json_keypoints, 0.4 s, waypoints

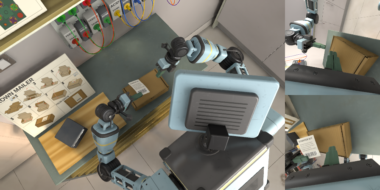R 533 -92 128, 3 53 -85, -8 -84 -53, 0. L 502 59 150, -3 -90 -44, 2 43 -90, 0. Base. Camera 219 204 1165, 26 -15 -95, -61 -79 -4
{"right": {"points": [528.9, -155.9, 229.9, 533.8, -83.6, 133.7, 532.2, -100.5, 123.0]}, "left": {"points": [505.7, 167.3, 201.9, 502.1, 63.7, 140.6, 501.7, 55.0, 158.7]}, "base": [0.0, 0.0, 0.000]}

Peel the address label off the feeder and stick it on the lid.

{"right": {"points": [528.7, -156.2, 230.1, 533.6, -83.8, 134.0, 532.1, -100.8, 123.2]}, "left": {"points": [507.1, 112.7, 172.5, 498.9, 9.6, 110.8, 498.1, 0.7, 129.2]}}
